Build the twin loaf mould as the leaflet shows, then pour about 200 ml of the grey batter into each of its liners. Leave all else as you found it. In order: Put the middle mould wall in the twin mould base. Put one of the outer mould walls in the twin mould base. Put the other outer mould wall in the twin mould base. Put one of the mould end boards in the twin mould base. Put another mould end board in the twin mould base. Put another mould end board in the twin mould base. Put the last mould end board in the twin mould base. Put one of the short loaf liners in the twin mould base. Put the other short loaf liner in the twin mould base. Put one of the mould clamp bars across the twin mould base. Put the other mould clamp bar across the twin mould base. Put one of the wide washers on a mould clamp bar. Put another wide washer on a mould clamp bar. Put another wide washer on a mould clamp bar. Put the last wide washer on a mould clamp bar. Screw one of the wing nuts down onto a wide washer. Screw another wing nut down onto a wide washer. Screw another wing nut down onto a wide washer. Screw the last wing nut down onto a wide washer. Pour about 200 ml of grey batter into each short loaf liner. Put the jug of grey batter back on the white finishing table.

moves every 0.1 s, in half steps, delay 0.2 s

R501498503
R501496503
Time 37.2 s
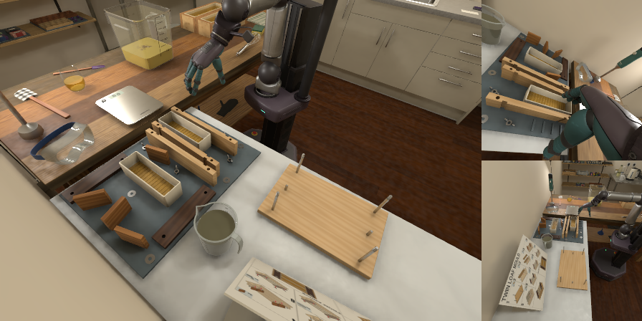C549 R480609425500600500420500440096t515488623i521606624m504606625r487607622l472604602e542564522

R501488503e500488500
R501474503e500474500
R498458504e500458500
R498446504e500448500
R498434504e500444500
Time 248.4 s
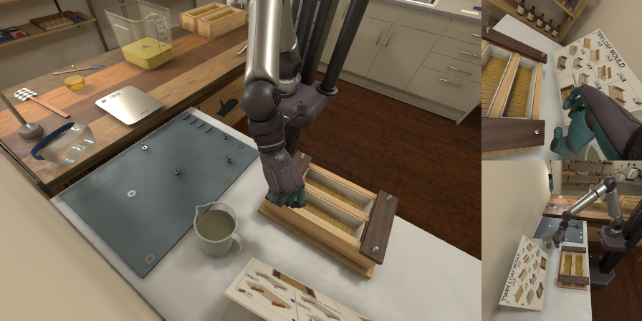C549 R529621327501600499548499413022t516519608i517569607m506544574r490541565l479539559e518529429

R349502535502530501500i499503500m500500501r500500501l500500501
R347502534502530501500i500502500
R347502534499532502500
R347502534499532502500
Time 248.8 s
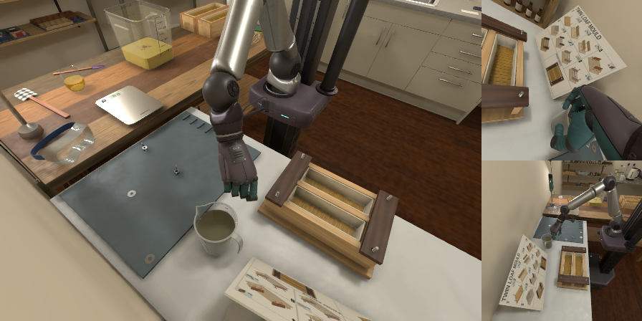C549 R503622333501600500531499405019t517523606i517570607m506544574r490540566l479539560e512530434

R349502535499532502500
R349502535500530500500
R349502535500530500500
R347502534500530500500
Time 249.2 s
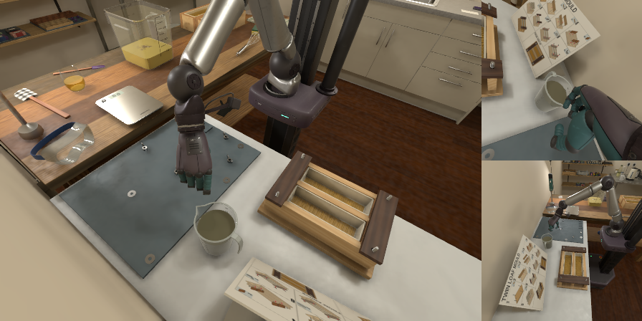C549 R479622338501600499514499401020t517523606i517572607m506544575r490540566l478539560e506532436

R347502534501530503500
R349506535501530503500
R352518533501530503500
R359536532499530502500
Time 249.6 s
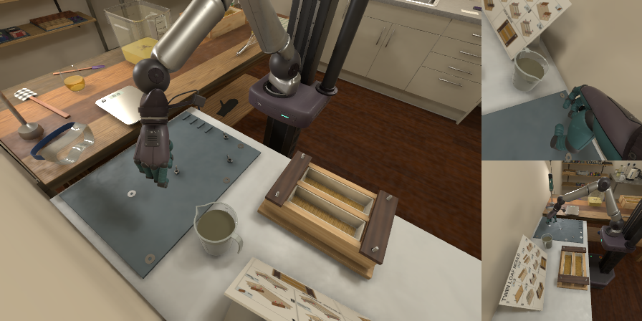C549 R458623342501600499500499400020t517523606i517572607m506544575r490540566l478539560e501535436

R380560528500526500500
R404582523499520502500
R432600517499514502500
R457610510499510502500e456558480
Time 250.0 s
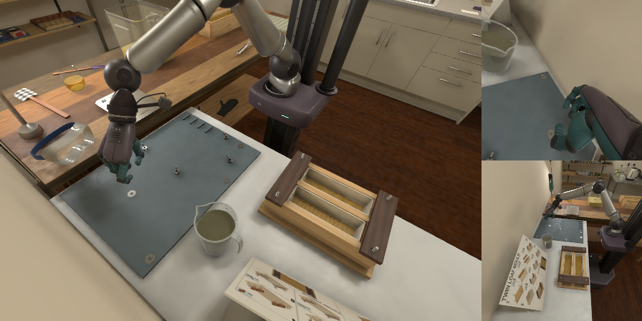C549 R433629347500600500483500401020t517523606i517572607m506544575r490540566l478539560e491545433

R475606507
R490592504
R497562503
hold
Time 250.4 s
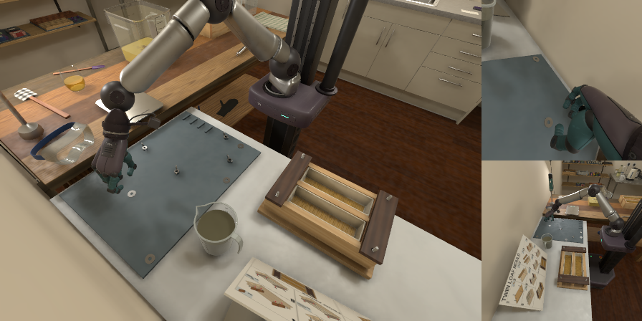C549 R426644349500600500478500402020t517523606i517572607m506544575r490540566l478539560e486551431

hold
hold
hold
hold
